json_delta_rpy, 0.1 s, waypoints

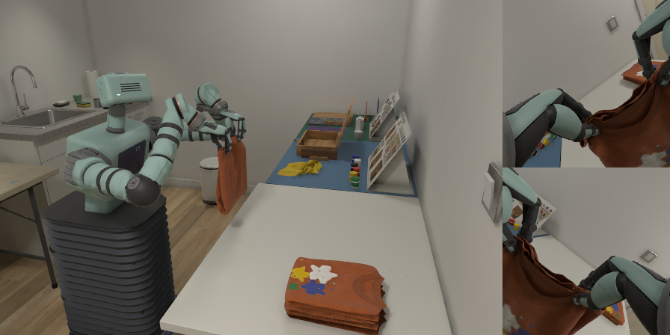R 540 -70 309, 20 23 -95, 98 0 21, 1, tips 12 27 106, 18 40 105, 4 41 106. L 541 59 310, 20 -22 -95, -98 0 -21, 0, tips 12 -28 105, 18 -42 106, 3 -41 106. Base. Camera 945 -1181 690, -26 90 -35, 96 27 -3

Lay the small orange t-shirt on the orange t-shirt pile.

{"right": {"position": {"x": -0.2, "y": -0.2, "z": 0.3}, "rotation": {"roll": -0.1, "pitch": -0.4, "yaw": 0.1}, "grip": 0.00, "thumb": {"thumb_x": 5.1, "thumb_y": 34.7, "thumb_z": -15.9}, "index": {"index_x": -3.7, "index_y": -19.6, "index_z": -10.9}, "middle": {"middle_x": 0.0, "middle_y": -11.6, "middle_z": -6.4}}, "left": {"position": {"x": -0.1, "y": 0.0, "z": 0.4}, "rotation": {"roll": 0.1, "pitch": 0.0, "yaw": 0.0}, "grip": 0.00, "thumb": {"thumb_x": 4.3, "thumb_y": -33.7, "thumb_z": -16.7}, "index": {"index_x": -2.6, "index_y": 19.1, "index_z": -10.7}, "middle": {"middle_x": 1.0, "middle_y": 11.3, "middle_z": -8.0}}, "base": {"forward": 30.1, "left": -33.7, "turn_left": -0.1}}
